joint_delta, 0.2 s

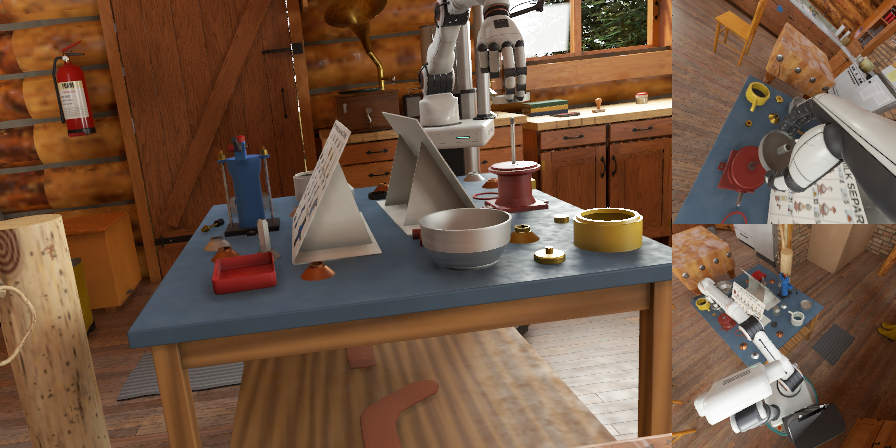R joints -24 46 49 -26 57 3, 822 332 1024, 0 0 -100, 98 19 0, 83, tips 21 14 177, 34 117 178, 9 119 178, -14 61 79, -32 59 72. Torso joints 478. Base. Camera 2378 447 1097, -90 -36 -23, -34 93 -11

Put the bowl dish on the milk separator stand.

R499501501497498505485t500513500i499494500m500493499r500500499l500500500 B500500500
